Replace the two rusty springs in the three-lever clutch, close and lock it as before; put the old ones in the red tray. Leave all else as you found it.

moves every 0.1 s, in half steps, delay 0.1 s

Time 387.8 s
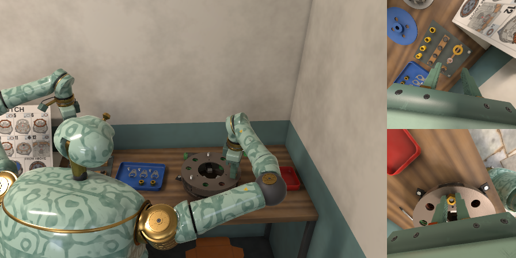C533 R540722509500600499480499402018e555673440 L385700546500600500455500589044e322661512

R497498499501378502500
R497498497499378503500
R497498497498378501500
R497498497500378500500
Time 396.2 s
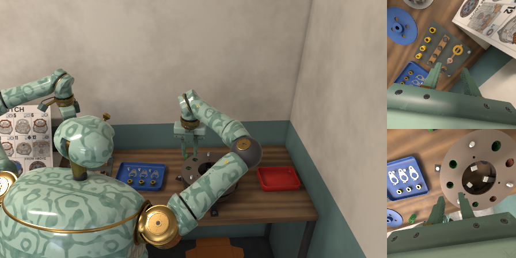C533 R503707520499600499600501492030e539658461 L384700546500600500455500589044e322661512

R616484487
R615484490
R614486488
R616486487
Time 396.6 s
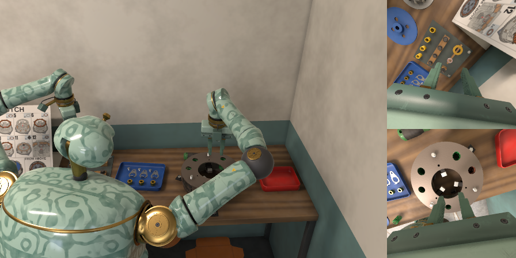C533 R526703518499600500600501493030e546658450 L385700546500600500455500589044e322661512

R616484487
R616484489
R600486490
R557494494
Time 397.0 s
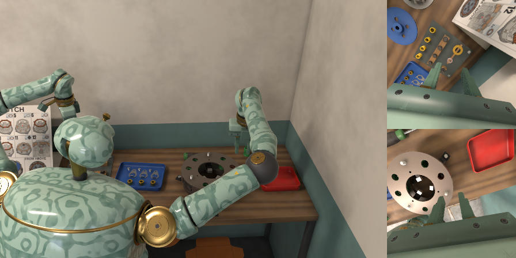C533 R550700515499600500600501492030e548659445 L385700546500600500455500589044e322661512

hold
R500500500
hold
B501498500
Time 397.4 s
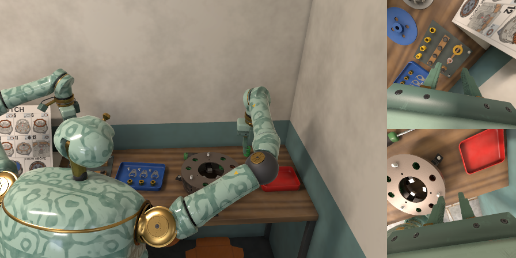C533 R554700515499600499600501493030e548658444 L384700546500600500455500589044e322661512

B504490500
B508478500
B512465500
B515456500
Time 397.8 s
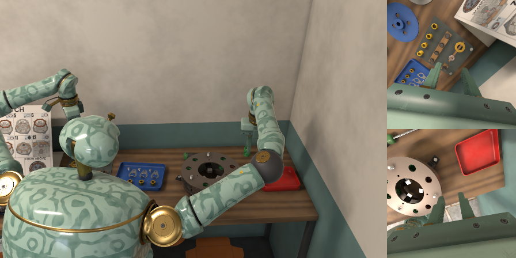C533 R560700516500600499600500493030e553658445 L390700546500600500455500589044e327661513

B518451500
B518450500
B517454500
R499498498 B514461500
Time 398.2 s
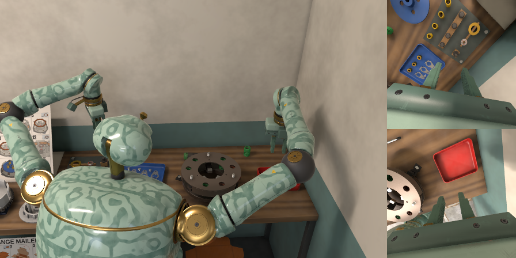C533 R582700517500600499600500492030e573658446 L413700548500600500455500589044e347661514

B510472500
B505485500
hold
hold
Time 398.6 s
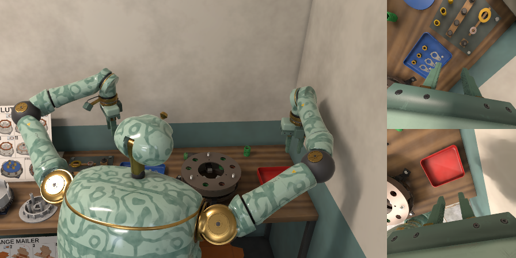C533 R593700517499600499600500492030e587658447 L423700548500600500455500589044e361661515

hold
hold
hold
hold
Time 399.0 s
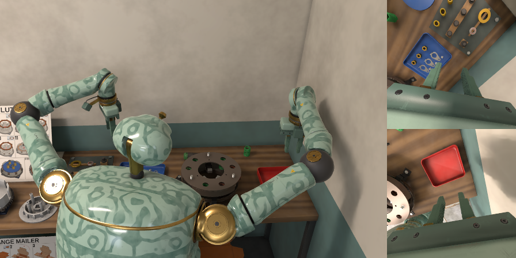C533 R593700517500600499600500492030e586658447 L423700548500600500455500589044e360661515

L507500496500500500503
L546506485500498500500
L590512473500496500503
L613516465500496500500
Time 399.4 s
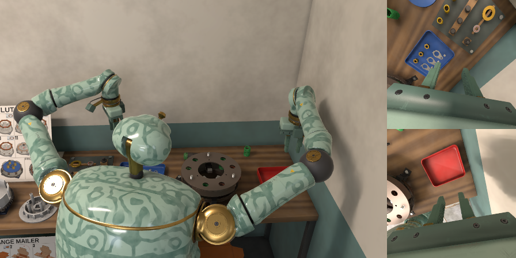C533 R592700517500600499600500492030e586658447 L429701547500600500454500589050e363661516

L615518465500496500500
L614518463499496498500
L614516463499494498505
L616516462
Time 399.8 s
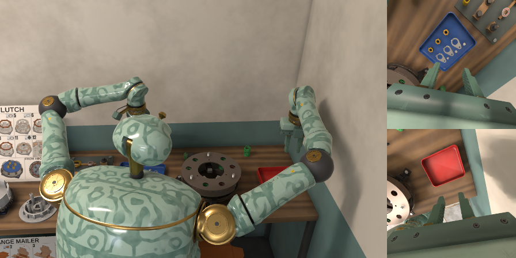C533 R593700517500600499600500492030e586658447 L453705539500600500452500588055e381661525

L617516464499496498503
L615516465499496498500
L615516465501494497503
L615518465
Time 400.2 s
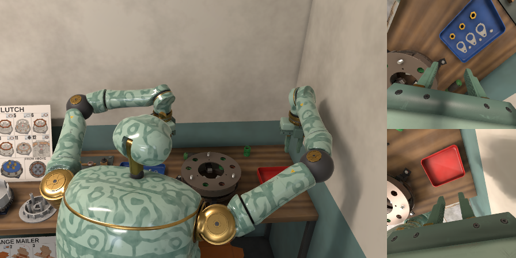C533 R593700517500600499600500492030e586658447 L480709532500600500448500586061e409662529

L617516464499496498500
L615516465499494498500
L615518465500494500505
L615518465502496499500
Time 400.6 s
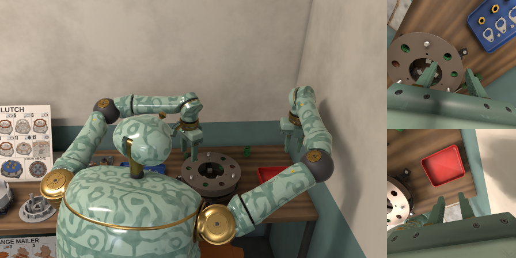C533 R593700517500600499600500492030e586658447 L501712525500600499446500584066e426663526

L609516466501496497500
L568508478
L525502492
hold
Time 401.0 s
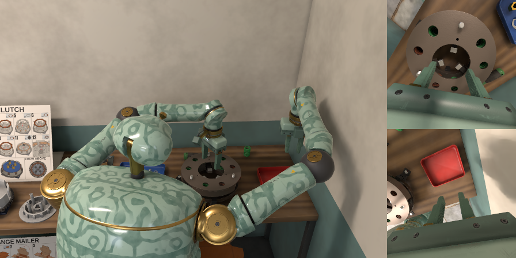C533 R593700517500600499600500492030e586658447 L519715520500600500444500583066e447666516

hold
hold
hold
L500516500
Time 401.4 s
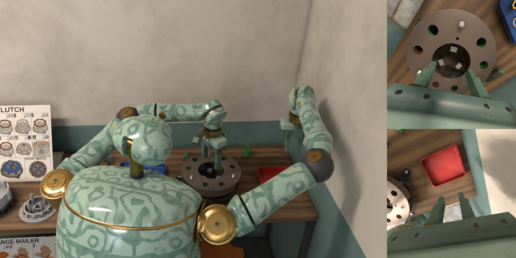C533 R593700517500600499600500492030e586658447 L519715520500600500444500583066e447666516

L500534500
L502544499
L503542501
L500542500
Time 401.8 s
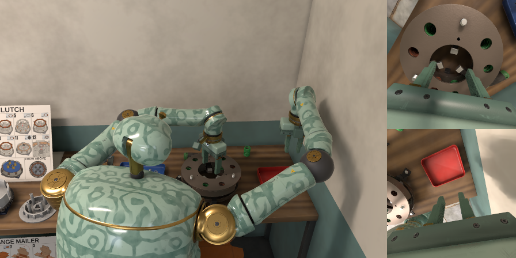C533 R593700517500600499600500492030e586658447 L520722520500600500444500583066e447669517

L500538500
L500524500
hold
hold
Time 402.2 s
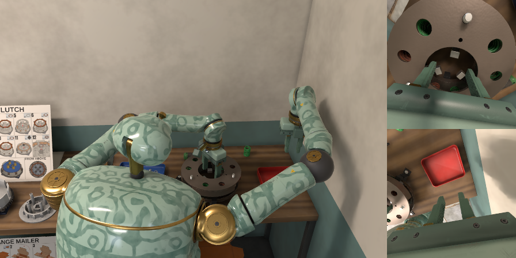C533 R593700517500600499600500492030e586658447 L520729520500600500444500583066e447674519

L499498498
L499498498501500502500
hold
L499500498500500500522
L497500499500500500500
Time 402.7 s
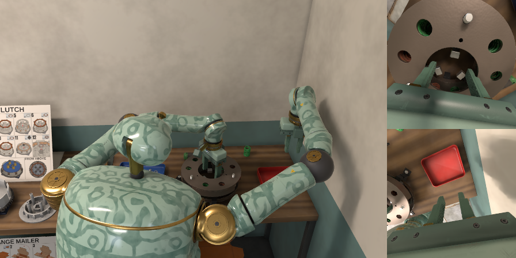C533 R593700517500600499600500492030e586658447 L520729520499600500444500583066e448674518

hold
hold
hold
L499498498
hold
hold
hold
hold
hold
hold
hold
hold
hold
hold
hold
hold
hold
hold
hold
hold
hold
hold
hold
hold
hold
hold
hold
hold
hold
hold
hold
hold
hold
hold
hold
hold
hold
hold
hold
hold
hold
hold
hold
hold
hold
hold
hold
hold
L497498499500500500533
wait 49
L499496498
L499492498
L497486499
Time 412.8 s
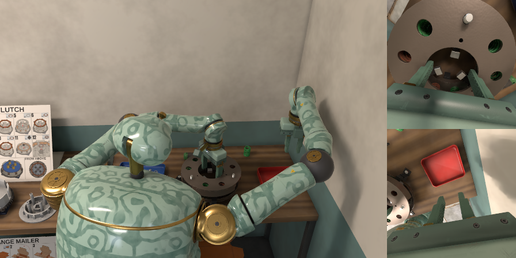C533 R593700517500600499600500492030e586658447 L520729520499600500444500583078e448674518

L497482499
L499476498
L499472498
L499470498
